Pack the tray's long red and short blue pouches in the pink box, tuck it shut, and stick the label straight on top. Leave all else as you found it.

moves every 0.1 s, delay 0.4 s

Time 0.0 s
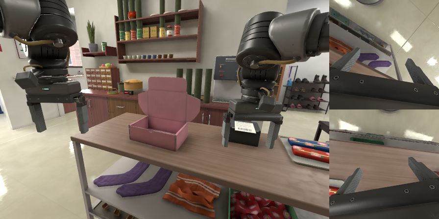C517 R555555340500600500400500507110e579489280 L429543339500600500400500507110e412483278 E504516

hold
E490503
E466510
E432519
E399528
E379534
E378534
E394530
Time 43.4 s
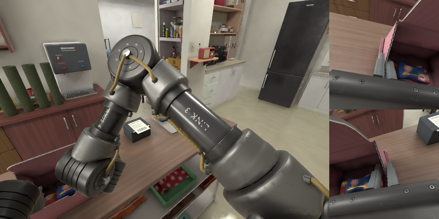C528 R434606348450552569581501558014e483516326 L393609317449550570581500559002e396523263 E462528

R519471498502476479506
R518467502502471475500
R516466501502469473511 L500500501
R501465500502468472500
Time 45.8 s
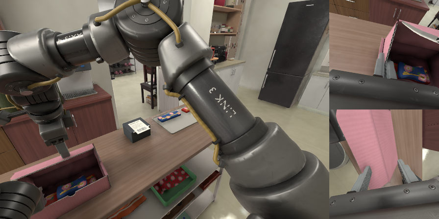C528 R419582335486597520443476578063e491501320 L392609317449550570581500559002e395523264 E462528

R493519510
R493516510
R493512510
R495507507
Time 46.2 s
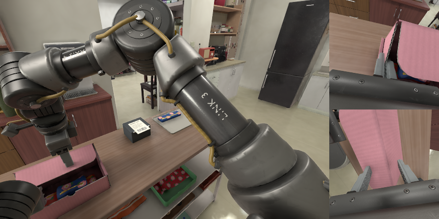C528 R419591336488598517442479579063e488506323 L392609317448550570580500559002e396523264 E462528

hold
hold
hold
R501501500501501500480 L502500499501501499518
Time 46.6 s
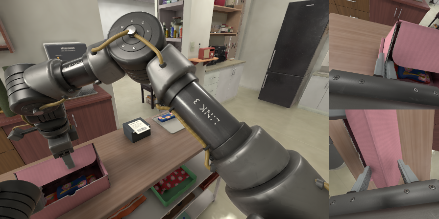C528 R416596339488598516442480579063e485510324 L392609317448550569580501560002e396523264 E462528

R502502499 Le504496500
R503502497 Le507493500
R503502496500500501500 Le507492500
R503501496
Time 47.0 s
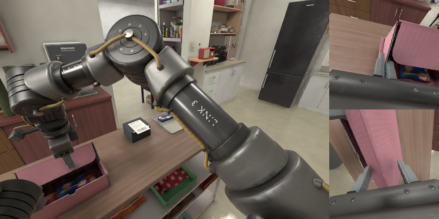C528 R416596340488598516442480579063e485510324 L392609317448550569580501560003e396523264 E462528

R502502497 L501500499
L504501495
L507502490
L511502485e518503511
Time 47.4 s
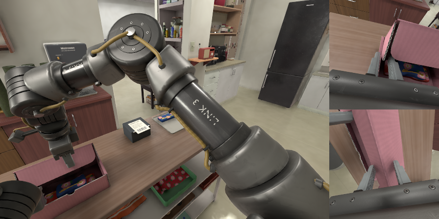C528 R417597338487598517442479579044e486509324 L392609317448550570580500559020e399520264 E462528

L513501482499500499500e521501510
L516499479495500496500e507491499
R501501500500500500500 L517497477490499492500
R502504498503500502500e503496499 L514496480488499491500
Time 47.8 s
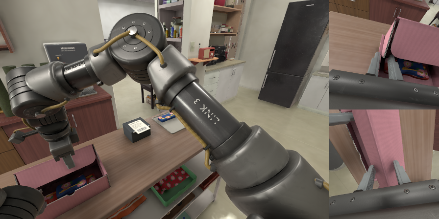C528 R417597338487598517443479579044e486509324 L395610314449550570581500559020e403521267 E462528

R503508495507500505500 L508497485489500492500
R506513493512500508500 L495496484490501493500
R507517491515500511500 L481493479489500492500
R507520491516500512500 L467490473489500492500
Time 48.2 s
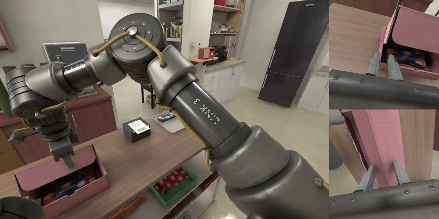C528 R417597338487597518443478579044e487509324 L401609306453560564580499560020e402515263 E462528

R505520491516500512500 L457488469491500492500
R504518493513500509500 L453487467492501493500e442501419
R503515494510500507500 L454488468492501494500
R503513495504500503500 L463490475493500495500
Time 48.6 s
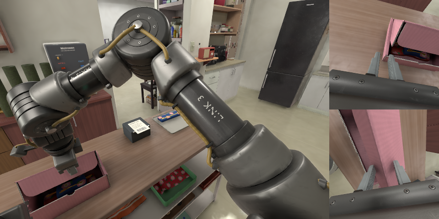C528 R420602335474590535447457573044e488507324 L395606298459573555580500560020e384512247 E462528

R504512496499500499500 L473492482495500496500
R504509498492500494500 L485495491
R504506498487500491509 L494498497
R504503496482500488500
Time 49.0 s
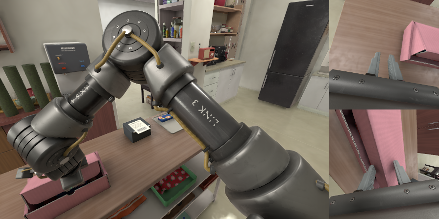C528 R421608332466581547452442566044e484509322 L379602287466581547581499559020e366513219 E462528

R505503494480500485523
R506504492480500485500 L500500500
R506505491482500487511
R506508491486500490500
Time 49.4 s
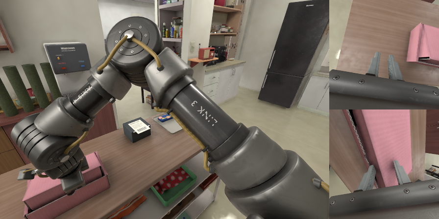C528 R422610331474590535447456573047e486511325 L375601285467583546581499559020e363514212 E462528

R505511494490500493500
R503514496
R502515498
R501514499
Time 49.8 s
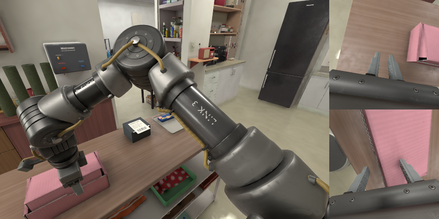C528 R425612328490599513442484580072e486515329 L375601284467583546581499559020e363514212 E462528

R500512499501500501500
R500508500
hold
hold
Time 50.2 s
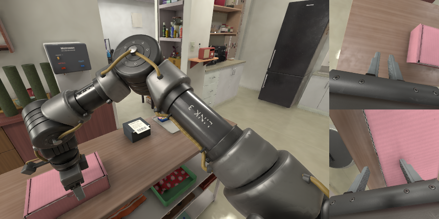C528 R425617327493599509442489580072e485518330 L375601284467583546581499559020e363514212 E462528

hold
hold
hold
L499500502
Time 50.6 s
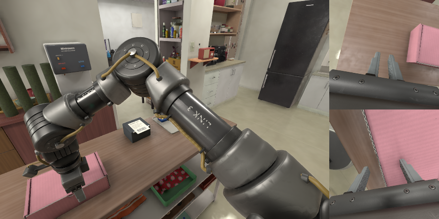C528 R425618327492599511442486580072e485519330 L375601284467583546581499559020e362514213 E462528

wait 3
R501493500
R502481502499500499492e506485495
R510473516503500502500
R522474532507499505484
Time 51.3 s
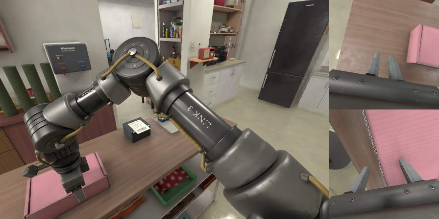C528 R425618327492599511442486580072e485519330 L375601285467583546581499559020e362514213 E462528

R532482545510499508500
R536488552511499509491
R536493554512500509500e548496528
R535493554513500509494e550504531
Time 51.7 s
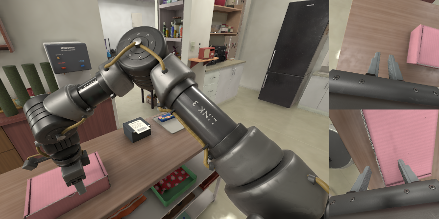C528 R429610332490598514442482579056e491512331 L375601285467583546581499559020e363514213 E462528

R535494553513500509500e554515535
R536495553513499510497e557519534
R537498554513499510500e560526533
R537500554513499510500e560526527
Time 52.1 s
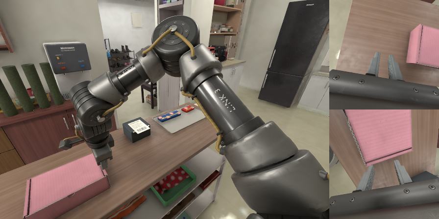C528 R442606351478593529445464575041e509510341 L375600285467583546581499559020e363514212 E462528

R535502553512500509500e562534525
R535502552512500509497e564537520
R536502552513500509500e566537514
R535502551513499509500e564533507 L500500500
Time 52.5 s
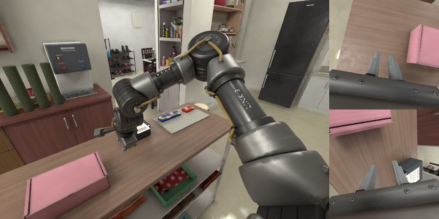C528 R456605372466583543450445566038e532518354 L375601285467583546581499559020e362514212 E462528

R530502542510499508500
R521500531508500506500
R511500516
hold
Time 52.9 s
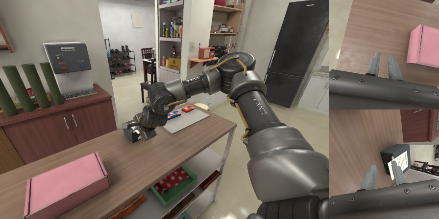C528 R469606391457571556456430556035e556532359 L375601285467583546581499559020e363514212 E462528

hold
hold
hold
R494508507500499500500
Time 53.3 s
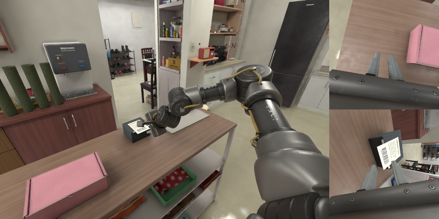C528 R475606400453564560460424551035e566537359 L375601285467583546581499559020e362514212 E462528

R488515514
R483521520500499500500
R482521521
R486518517
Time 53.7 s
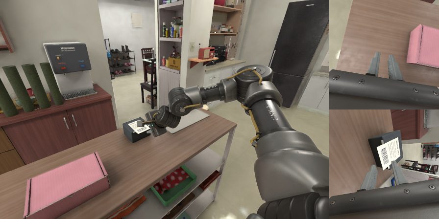C528 R474607400453564560460424551035e565538360 L375601285467583546581499559020e362514213 E462528

R490512512
R495503506
R498496501
R501490499
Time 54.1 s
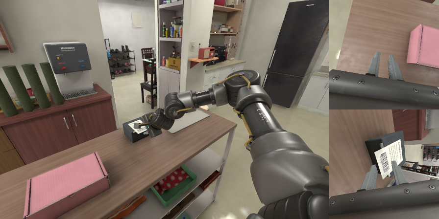C528 R468615407453565560460424551035e559543362 L375601285467583546581499559020e363514212 E462528

R502488498500499500465
R501489499
R501492499500500500500
L501500504499504500500
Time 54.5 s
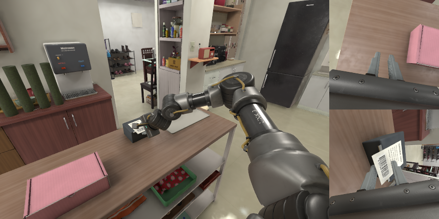C528 R467615409452565560460424550035e558543362 L375601285467583546581499559020e363514212 E462528

L503500509499509500497
L505500516499515500500
L506500520500519500500
L506500523500522499500e492513493
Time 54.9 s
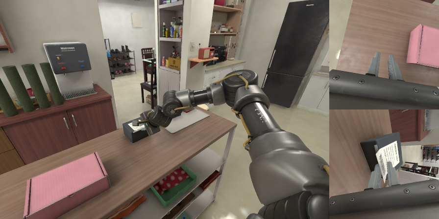C528 R467611409452564560460424550001e559542362 L375601285468583546581500558020e362514212 E462528

R499499500 L506500523500522499497e493512494
R498490502 L507499523499523500500
R497481504e499487497 L508500522499522500500
R494473507 L507499522500523500500
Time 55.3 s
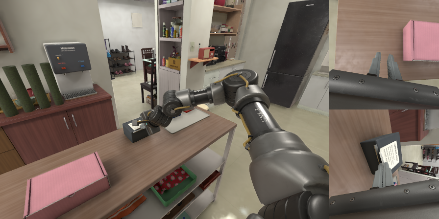C528 R467611409452565560460424550000e559542362 L377601292479583551592500539017e359519210 E462528

R492471509 L507500521500522500497
R489468512 L506500521500522500500
R488468510 L507500521499522500500
R484470496 L508500522499523500500
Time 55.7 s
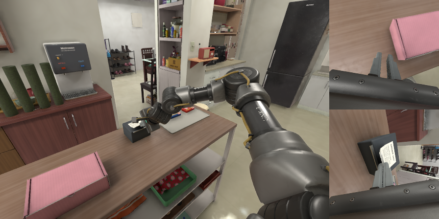C528 R466606410452565560460424550000e558538361 L380601301494584554599500510014e358522211 E462528

R479474476 L508500521499522500500
R473483460 L507500520500522500500
R469490451500501500500e466480494 L506499519500522500497
R466496448e458480492 L506500520500522501500
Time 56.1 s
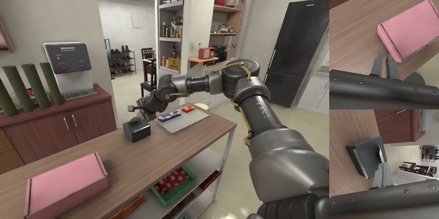C528 R462594413452565560460424550000e554532360 L382601309510585552598500481011e358525215 E462528

R466498448500501500500e454480490 L506500521499522501500
R468500450500501500500e452484488 L506500520499522501500
R468499449500501500500e449484484 L507500520499522500500
R467500448500501500500e446484480 L507500519499522500500
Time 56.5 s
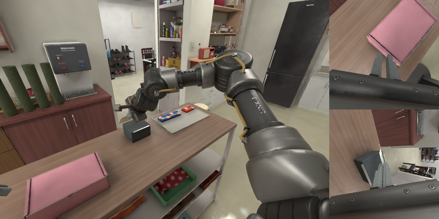C528 R451589396452564560460423551000e543525358 L385601316524585547588500453006e360527223 E462528

R467500448 L506500519500522500494
R467502448500501500500 L505499519500522501500
R467503448 L505500518500521501500
R467503449500501500500e444491465 L505500515499517501500
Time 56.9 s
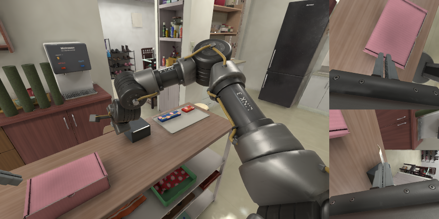C528 R438589376453564561461423551000e524518352 L387601324536586536571500430006e365527234 E462528

R468504449e446485456 L504500511500513501500
R468504449500501500500e449487452 L502500506500507500500
R469503451e454489450
R474503458500501500500e463491455
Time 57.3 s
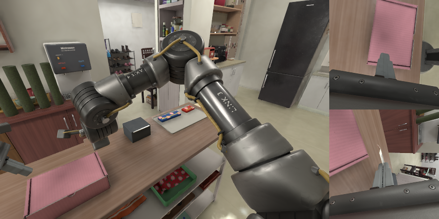C528 R426590357454564561462423551000e503515341 L389601331544586525550500413000e374527247 E462528

R481502470e475493465
R490502484
hold
hold
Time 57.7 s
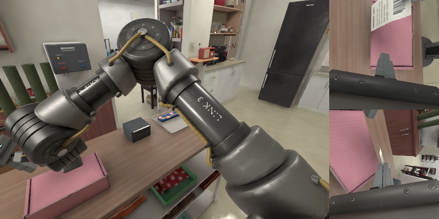C528 R414591339454564562462423552000e485510323 L390601332545586522544500410000e377528251 E462528

hold
hold
hold
hold
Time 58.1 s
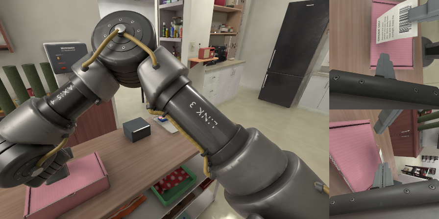C528 R411592335455564562462423552000e482509318 L390600332545586522544500410000e377528251 E462528

R501500500 L501500499
hold
hold
hold
R500509500
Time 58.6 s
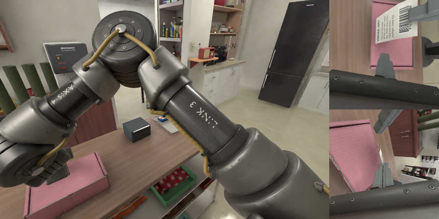C528 R411592335455564562462423552000e482509318 L390600332545586522544500410000e377528251 E462528

R501518499
R504524495
R507522490
R509522487
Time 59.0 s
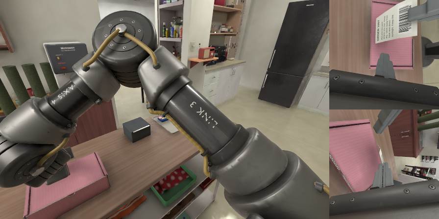C528 R412592335454564562462423552000e481510319 L390600332545586522544500410000e377527250 E462528

R509522488 L502500500
R507522491 L508504506
R505521494 L517509513
R503519496 L529516522
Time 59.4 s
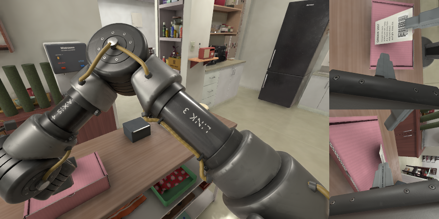C528 R414601332454564562462423552000e478514318 L390601332545586522544500410000e377527250 E462528

R503515498 L536521527
R502509498 L536523526
L529521521
L517520512
